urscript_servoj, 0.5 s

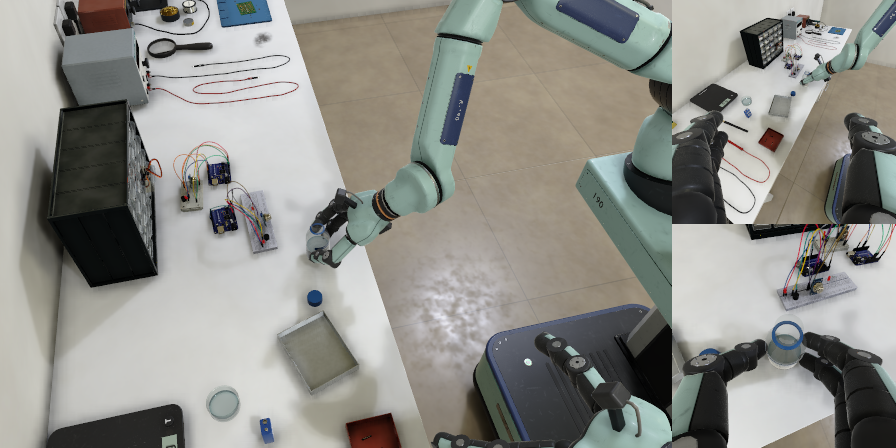R joints 15 54 17 111 64 -56 54, 715 -275 45, 62 -25 -74, -38 -93 0, 42, tips 0 -33 177, 15 32 178, -15 31 178. L joints 7 15 -11 114 40 57 -42, 597 206 338, 41 -72 -57, -86 -51 3, 152, tips 0 92 177, 15 -91 178, -15 -91 178. Torso joints 504. Camera 840 404 962, -14 -61 -78, -97 23 0
servoj([0.2691, 0.9343, 0.2931, 1.9328, 1.1177, -0.9830, 0.9379]) # right
rq_move(184) # right
set_thumb([0.000, -0.033, 0.177]) # right
set_index([0.015, 0.032, 0.178]) # right
set_middle([-0.015, 0.031, 0.178]) # right
servoj([0.1220, 0.2634, -0.1887, 1.9846, 0.6922, 0.9974, -0.7361]) # left
rq_move(0) # left
set_thumb([0.000, 0.092, 0.177]) # left
set_index([0.015, -0.091, 0.178]) # left
set_middle([-0.015, -0.091, 0.178]) # left
set_torso([0.504])

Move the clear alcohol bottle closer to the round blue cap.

servoj([0.2610, 0.9050, 0.2954, 1.9593, 1.1334, -0.9847, 0.9392]) # right
rq_move(149) # right
set_thumb([0.000, -0.045, 0.176]) # right
set_index([0.015, 0.044, 0.178]) # right
set_middle([-0.015, 0.043, 0.178]) # right
